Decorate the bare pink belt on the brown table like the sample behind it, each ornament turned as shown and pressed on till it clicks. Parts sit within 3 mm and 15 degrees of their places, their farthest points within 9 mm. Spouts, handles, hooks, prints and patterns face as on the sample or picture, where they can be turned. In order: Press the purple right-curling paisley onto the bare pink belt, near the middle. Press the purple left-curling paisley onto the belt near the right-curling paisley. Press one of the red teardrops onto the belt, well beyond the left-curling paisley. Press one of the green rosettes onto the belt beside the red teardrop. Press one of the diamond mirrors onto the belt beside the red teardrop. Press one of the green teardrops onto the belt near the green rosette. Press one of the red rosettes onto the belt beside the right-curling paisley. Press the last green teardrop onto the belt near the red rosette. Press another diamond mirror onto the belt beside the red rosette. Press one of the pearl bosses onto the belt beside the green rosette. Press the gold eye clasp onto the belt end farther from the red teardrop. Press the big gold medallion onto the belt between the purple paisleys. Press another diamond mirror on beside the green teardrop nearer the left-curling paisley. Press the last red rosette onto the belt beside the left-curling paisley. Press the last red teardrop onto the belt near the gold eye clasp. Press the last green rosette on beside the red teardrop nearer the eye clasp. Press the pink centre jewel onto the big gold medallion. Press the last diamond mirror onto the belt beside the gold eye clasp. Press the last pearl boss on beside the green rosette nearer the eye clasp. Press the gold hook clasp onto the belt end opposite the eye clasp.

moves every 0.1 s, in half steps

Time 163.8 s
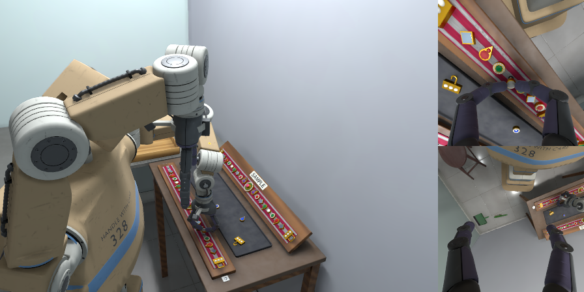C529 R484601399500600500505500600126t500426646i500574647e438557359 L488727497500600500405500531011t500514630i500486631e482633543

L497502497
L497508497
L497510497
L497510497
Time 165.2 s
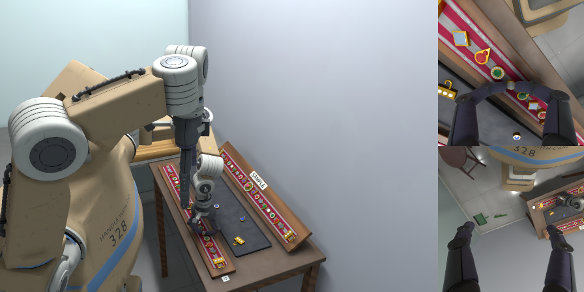C529 R484601399500600500505500600126t500426646i500574647e439557359 L488731497500600500405500531012t500514628i500486629e482636542

L498494499t500501500i500499500
L497488497t500503500i500497500
L498482499t500506501i500494500
L510478495500506500500t500515501i500485501
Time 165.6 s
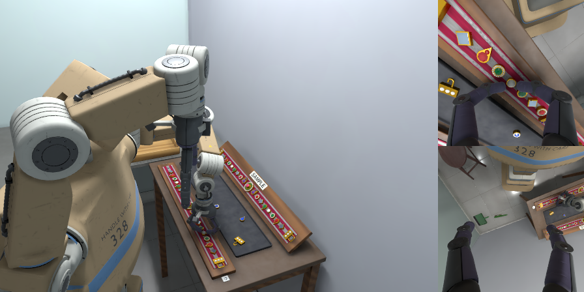C529 R485601399500600500505500600126t500426646i500574647e438557359 L489729497500600500405500531019t500519629i500483629e482635542

L529478491500516500500t500513501
L567480486500534500500i500489501e521476476
L602486482500550500500
L617496476500556500500t500501501
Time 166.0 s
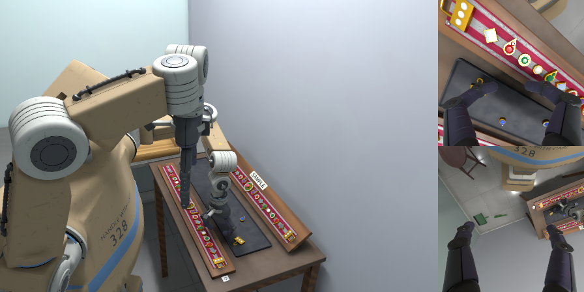C529 R484601399500600500505500600126t500426646i500574647e438557359 L501727494499600500414500551042t500530630i500471630e486631538

L614506477501556498500
L585516483500544497500
L550524490500526497500
L523524498500512497500t500500499
